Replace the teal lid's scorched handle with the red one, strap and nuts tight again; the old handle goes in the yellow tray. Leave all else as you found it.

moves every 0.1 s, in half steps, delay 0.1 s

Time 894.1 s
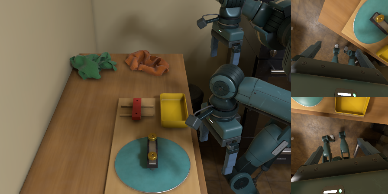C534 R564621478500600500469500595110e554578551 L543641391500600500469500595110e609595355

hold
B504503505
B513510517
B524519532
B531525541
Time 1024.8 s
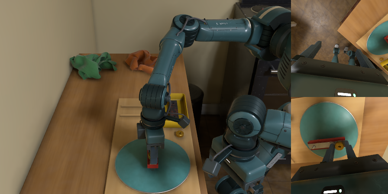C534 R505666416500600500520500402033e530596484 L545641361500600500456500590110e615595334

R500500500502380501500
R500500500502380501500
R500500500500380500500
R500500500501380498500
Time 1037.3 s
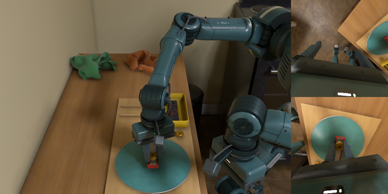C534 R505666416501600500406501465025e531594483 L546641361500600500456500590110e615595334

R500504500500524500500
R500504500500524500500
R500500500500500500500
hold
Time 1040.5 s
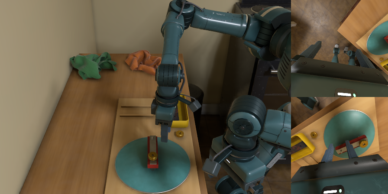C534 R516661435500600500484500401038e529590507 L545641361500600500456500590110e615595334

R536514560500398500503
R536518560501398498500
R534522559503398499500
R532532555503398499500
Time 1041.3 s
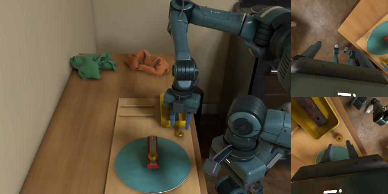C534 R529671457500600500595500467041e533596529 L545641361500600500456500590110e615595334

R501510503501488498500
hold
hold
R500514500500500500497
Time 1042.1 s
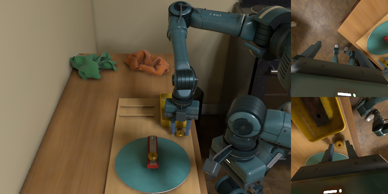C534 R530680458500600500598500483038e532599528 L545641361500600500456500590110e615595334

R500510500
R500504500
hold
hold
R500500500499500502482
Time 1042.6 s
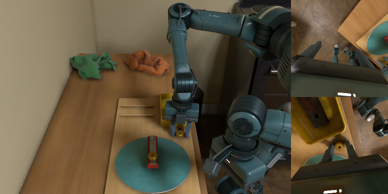C534 R530682458500600500598500483038e532601528 L545641361500600500456500590110e615595334

hold
hold
hold
hold
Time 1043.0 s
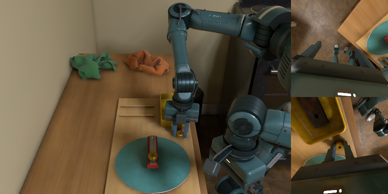C534 R530682458500600500598500483026e532601528 L545641361500600500456500590110e615595334

R500500500500500500493
R500500500500500500504
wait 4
R498478499500480500500
R497454498500458500500
R494438494500430500500
R493432493500408500500e506464499
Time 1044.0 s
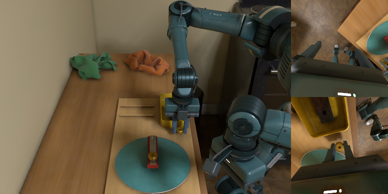C534 R529676458500600500600500502026e532599529 L545641361500600500456500590110e615595334

R486432489500396500500e504466498
R478434482502394501500
R469442474502394501500
R462452467502394501500
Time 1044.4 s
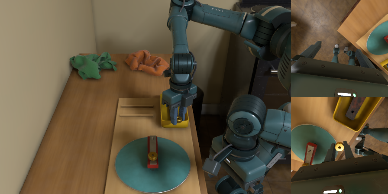C534 R526662455500600500573501568026e533592528 L545641361500600500456500590110e615595334

R456462461500394500500
R452474456500394500500
R447486453502394501500e487500445
R447496453502396501500e488504443
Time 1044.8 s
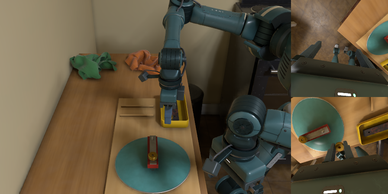C534 R517655447500600500506500600026e531591521 L546641361500600500456500590110e615595334

R449508454500394500500e490510444
R453520459499396502500
R468532473499418502500
R485534486499444502500
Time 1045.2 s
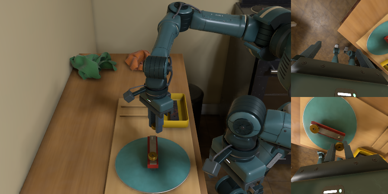C534 R507658438500600500438500579026e529593509 L545641361500600500456500590110e615595334

R496524495500472500500
hold
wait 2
R499500502
R497504501
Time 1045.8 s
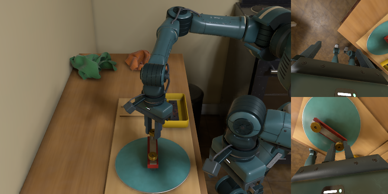C534 R506662436501600500425500566026e528597507 L545641361500600500456500590110e615595334

R496506500
R497510501
R500510500
R500510500
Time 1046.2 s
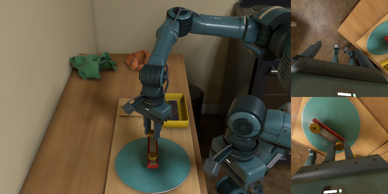C534 R505663437501600500425500566026e528597507 L545641361500600500456500590110e615595334

R500510500
R500510500
R500514500
R501510498499498502500
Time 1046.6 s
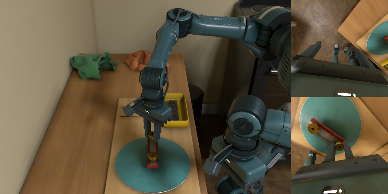C534 R505665437501600500425500566026e528598506 L545641361500600500456500590110e615595334

R500506500
R500500500500500500500
hold
hold
hold
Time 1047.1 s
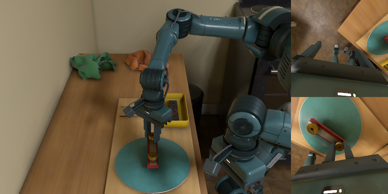C534 R505666437500600500425500566026e528599507 L546641361500600500456500590110e615595334

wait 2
R500500500500548500500
R500502500500598500500
R500502500500624500500
R499502502500624500500
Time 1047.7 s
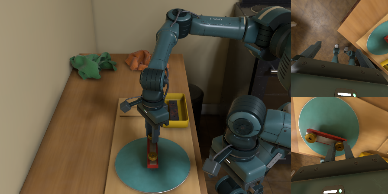C534 R505666437500600500460500592026e528598507 L545641361500600500456500590110e615595334

R499502502500624500500e501490498
R502502501500624500500
R502502501500624500500
R502502501497624501500
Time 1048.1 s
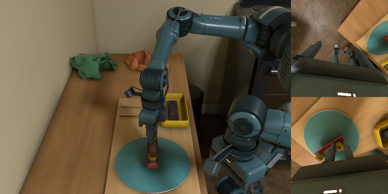C534 R505666437500600501546499589026e528597506 L546641361500600500456500590110e615595334

R502502501497624501500e501492503
R502502501500626500500
R502500501500624500500
R502500501500626500500
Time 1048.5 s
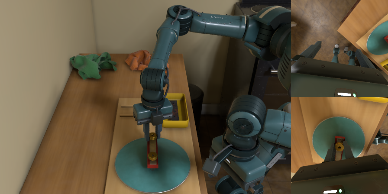C534 R505666437500600500598500520026e528596506 L546641361500600500456500590110e615595334

R502500501498624499500e501490498
R500500500499624502500
R501500498500624500500
R501500498500624500500e501488494
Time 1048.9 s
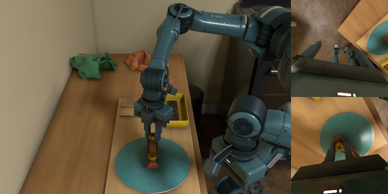C534 R506666437500600500578500437026e528594506 L546641361500600500456500590110e615595334

R501500498499626502500
R500500500499626502500
R500500500500626500500
R498500499498622499500e503486492
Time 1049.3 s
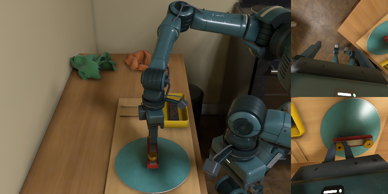C534 R506666437500600500501500400026e529592505 L545641361500600500456500590110e615595334

R498500499498624499500
R498500499499626502500
R498500499499626502500
R498500499500616500500
